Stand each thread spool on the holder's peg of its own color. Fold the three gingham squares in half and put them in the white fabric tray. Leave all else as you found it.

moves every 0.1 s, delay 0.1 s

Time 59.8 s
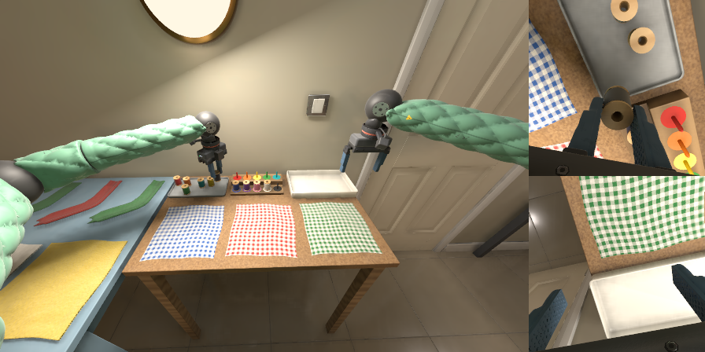C535 R584590380500600500400500496110e678552298 L451611404500600500551500586029e348566328

L538496501500489500500
L540497501500489499500
L543497500500489499500e534503524
L544498500501488500500e536502524
L544498501501488500500e538500524
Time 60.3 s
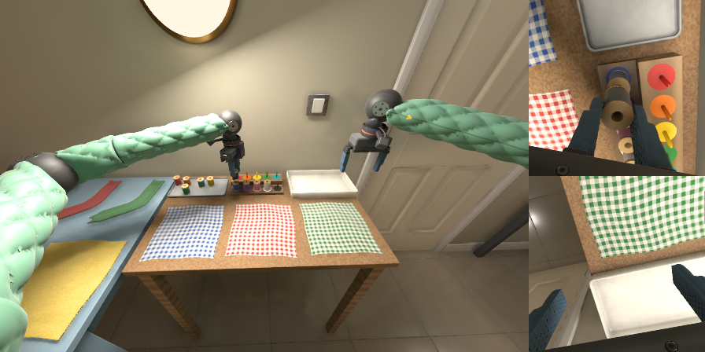C535 R584590380500600500400500496110e678552298 L472611404500600499533501594029e362567339

L541499501500488500500
L541497501500489499500
L539498500501489499500
L536498500501490500500
L534498500500491500500
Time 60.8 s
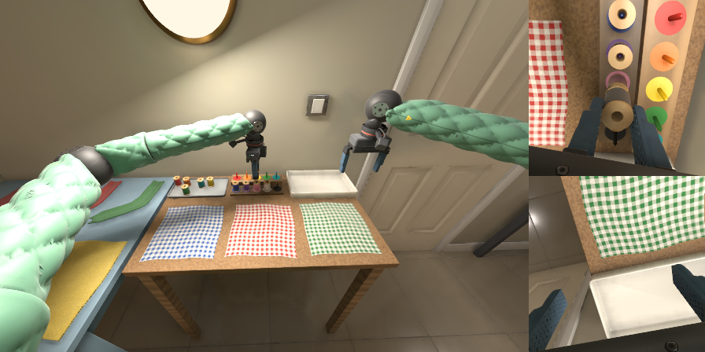C535 R583591380500600500400500496110e678552298 L493611405500600500513500599029e378567349

L531499500500492500500e533502514
L528501500500492499500e527500511
L526502500500493499500e527503510
L523504500500495500500
L519505499501497500500
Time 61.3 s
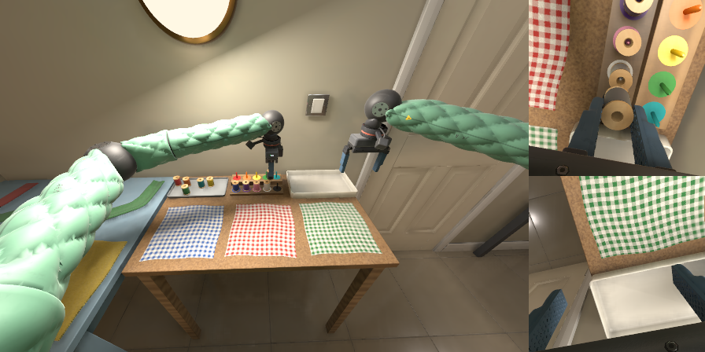C535 R583591380500600500400500496110e678552298 L508612406500600499499501600029e391567355

L513506499
L509506499
L505505499
L503504499
hold
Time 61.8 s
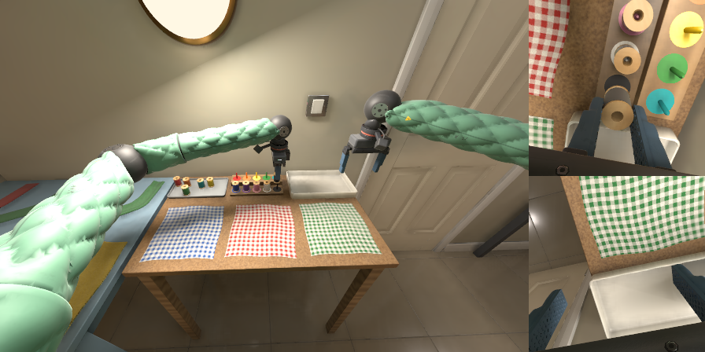C535 R583591380500600500400500496110e678552298 L514615406500600500498500600029e397569356

hold
hold
L499499499
L499501500499500500500
L500503500
L500504500
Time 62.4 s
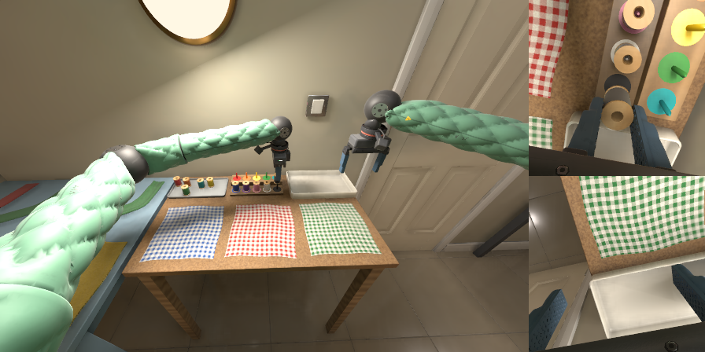C535 R583591380500600500400500496110e678552298 L514617406500600500498500600029e398570357

L500504499
L499504499
L499504499
L499504499
L500505499
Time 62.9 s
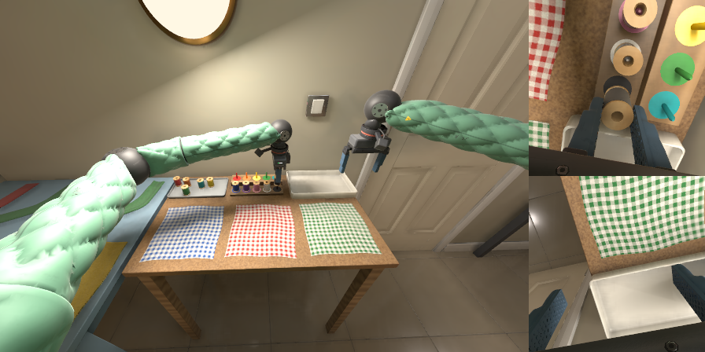C535 R583591380500600500400500496110e678552298 L515620406500600499498501600029e398571357

L500505499
L499504499
L499504499
L499505499
L499505499
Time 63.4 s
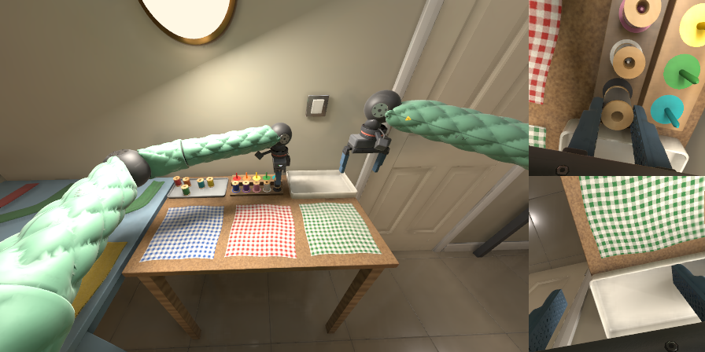C535 R583591380500600500400500496110e678552298 L515623406500600499498501600029e398573356

L499505499
L499504499
L499505499
L499504499
L499504499
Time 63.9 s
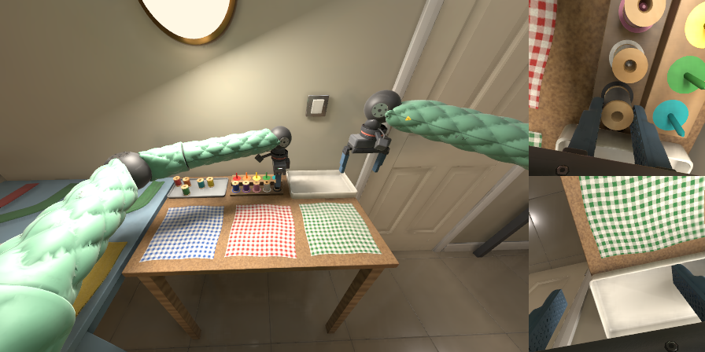C535 R583591380500600500400500496110e678552298 L515626406500600499498501600029e398575356

L499502499
hold
L499498499
hold
hold
hold
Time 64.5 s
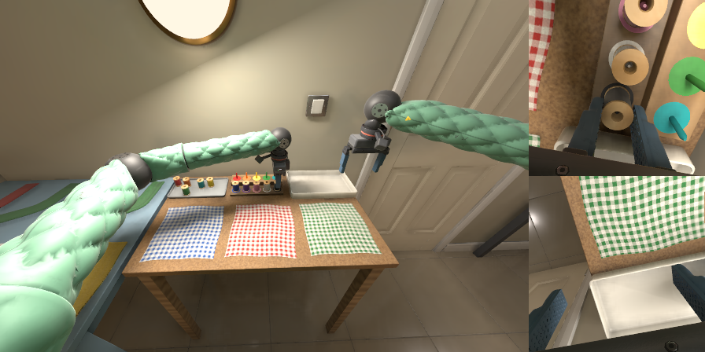C535 R583591380500600500400500496110e678552298 L515627406500600499498501600029e398576356

hold
hold
L499499499500500500512
hold
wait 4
L500492499
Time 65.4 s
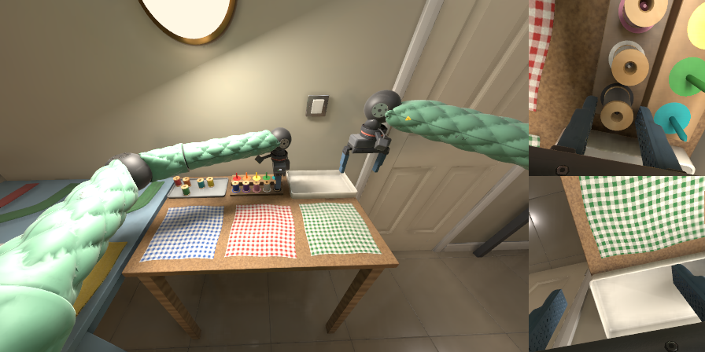C535 R583591380500600500400500496110e678552298 L515627406500600499498501600041e399576356

L499486499
L498480499
L495478499
L484477500
L473480501
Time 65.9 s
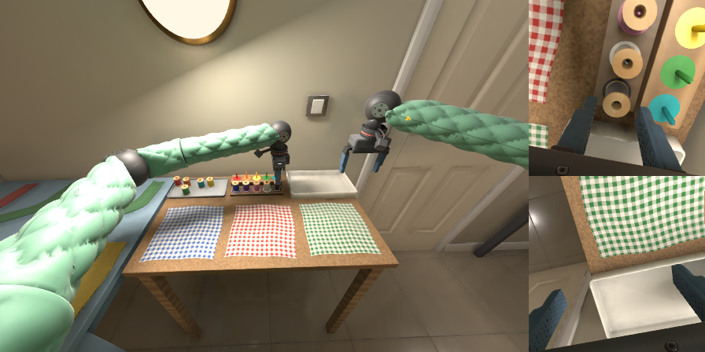C535 R583591380500600500400500496110e678552298 L514619406500600499498501600041e398573356

L465486502
L464493501e476498491
L462498502e475499490
L461499502
L457499502
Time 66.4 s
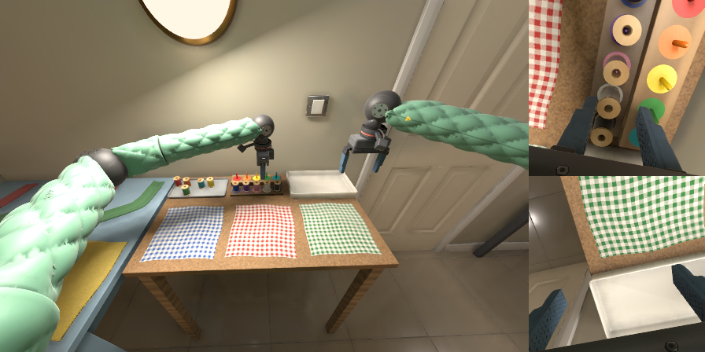C535 R583591380500600500400500496110e678552298 L494615408500600500498500600041e382570350

L455498502
L453498502
L453499503e472500484
L453499503e472499483
L454499503501500500500e474500483
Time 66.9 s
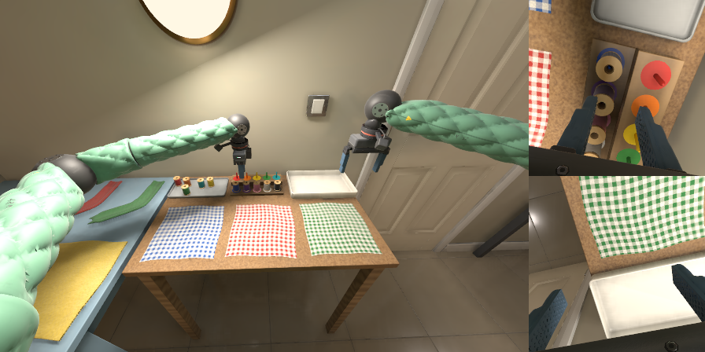C535 R583591380500600500400500496110e678552298 L471615410500600500498500600041e365569341

L454499502e474501482
L455498502
L458498502
L458498503
L462499502
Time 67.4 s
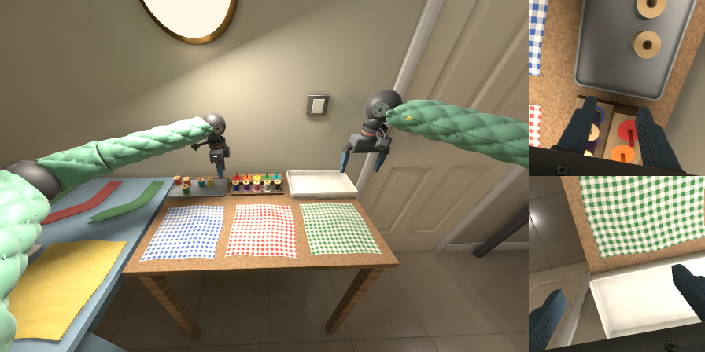C535 R584590380500600500400500496110e678552298 L451615411500600500498500600041e354569333

L465500501
L467501501
L469503501e490501490
L473504501e491500491
L477506501
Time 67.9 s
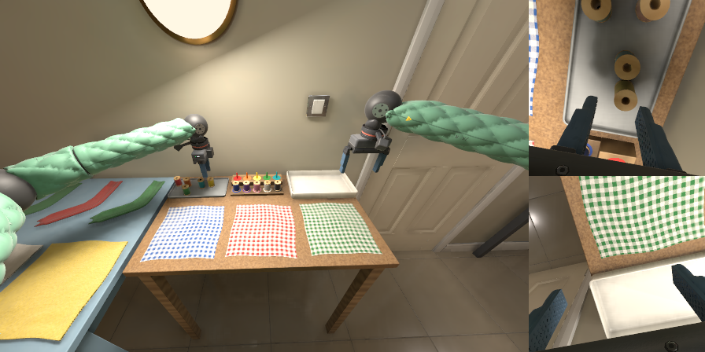C535 R584591380500600500400500496110e679553298 L434617413500600500498500600041e345570325

L482508500
L487507500
L491506500
L494505500
hold
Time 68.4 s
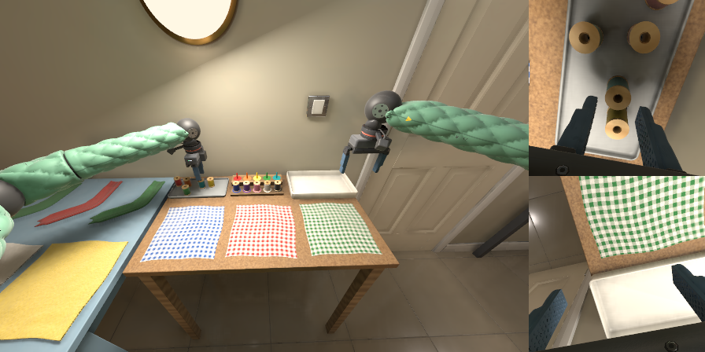C535 R584591380500600500400500496110e679552298 L427620414500600500498500600041e341570321

hold
L499498499
hold
L499499499
L499501499
L499503498
L499506498
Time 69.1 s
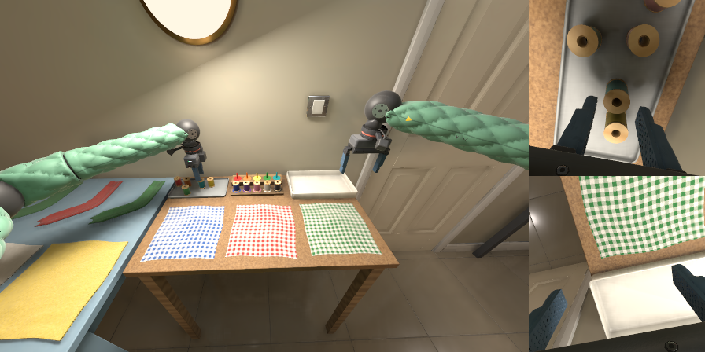C535 R584591380500600500400500496110e679552298 L427621414500600500498500600041e340571320

L500508499
L500510499
L500510499
L499509499
L499507499
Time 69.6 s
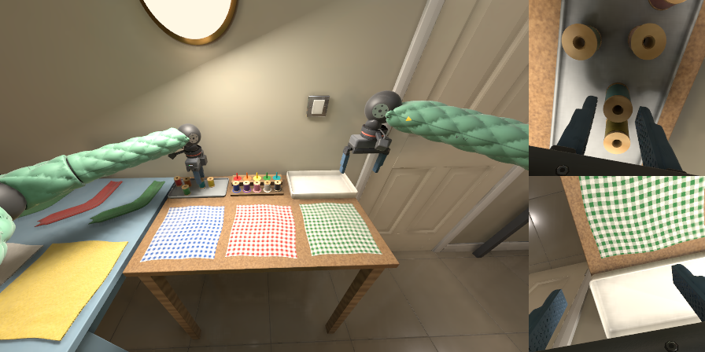C535 R584591380500600500400500496110e679552298 L427626413500600500498500600041e341573320

L499505499
L499502499
hold
L500499499500499500493
hold
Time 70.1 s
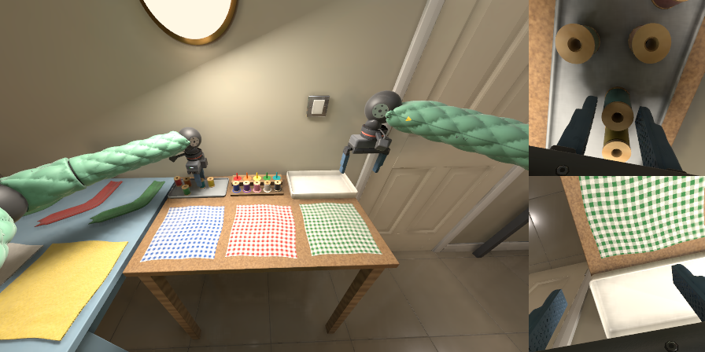C535 R584591380500600500400500496110e679552298 L426629413500600500498500600041e341574320

hold
L499499499500500500493
L499499499500500500493
L499499499500500500493
hold
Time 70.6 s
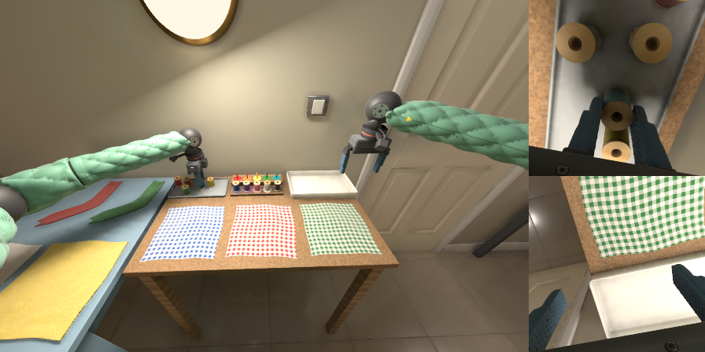C535 R584591380500600500400500496110e679552298 L427629413500600500497500600029e341574320

hold
L499499499500500500493
L499499499500500500504
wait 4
L500492499
L500485499
L499477499e503490505
L500473499
L503471499
